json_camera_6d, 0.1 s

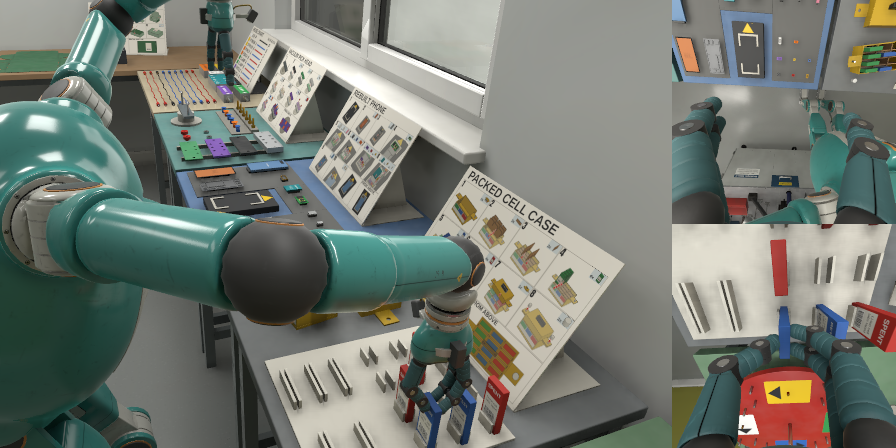R 140 259 820, -5 89 46, 93 -13 35, 6, tips 0 -11 145, 12 12 146, -12 11 147. L -253 -341 1251, -4 89 46, 38 44 -81, 126, tips 0 75 145, 12 -74 147, -12 -74 147. Base. Camera 696, 5 -88 -46
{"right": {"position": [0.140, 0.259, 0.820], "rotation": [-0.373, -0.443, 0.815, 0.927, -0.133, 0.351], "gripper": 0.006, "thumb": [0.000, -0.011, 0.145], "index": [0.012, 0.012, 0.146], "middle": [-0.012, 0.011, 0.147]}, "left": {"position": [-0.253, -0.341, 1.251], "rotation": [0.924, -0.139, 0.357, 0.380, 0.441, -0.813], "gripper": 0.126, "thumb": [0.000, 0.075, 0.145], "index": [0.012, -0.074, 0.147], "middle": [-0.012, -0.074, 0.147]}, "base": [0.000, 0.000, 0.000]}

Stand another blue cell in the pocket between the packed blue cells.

{"right": {"position": [0.141, 0.249, 0.815], "rotation": [-0.373, -0.443, 0.815, 0.927, -0.134, 0.352], "gripper": 0.000, "thumb": [0.000, 0.013, 0.131], "index": [0.012, -0.007, 0.138], "middle": [-0.012, -0.009, 0.137]}, "left": {"position": [-0.253, -0.341, 1.250], "rotation": [0.924, -0.139, 0.356, 0.380, 0.441, -0.813], "gripper": 0.126, "thumb": [0.000, 0.075, 0.145], "index": [0.012, -0.074, 0.147], "middle": [-0.012, -0.074, 0.147]}, "base": [0.000, 0.000, 0.000]}
